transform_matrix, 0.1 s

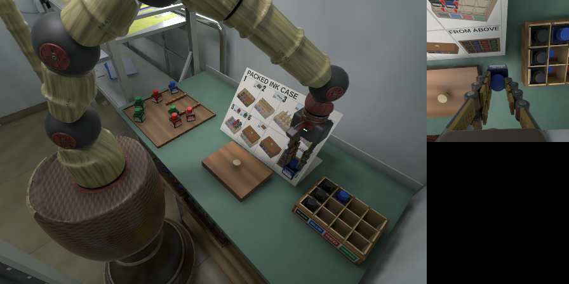R 627 -211 163, -1 1 -100, 31 -95 -2, 25. Base. Camera 231 -543 715, 23 66 -72, 94 -35 -2
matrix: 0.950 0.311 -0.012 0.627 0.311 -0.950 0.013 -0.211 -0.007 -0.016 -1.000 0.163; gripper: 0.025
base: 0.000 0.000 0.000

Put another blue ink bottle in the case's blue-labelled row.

matrix: 0.946 0.323 -0.007 0.655 0.323 -0.946 0.006 -0.261 -0.005 -0.008 -1.000 0.161; gripper: 0.015
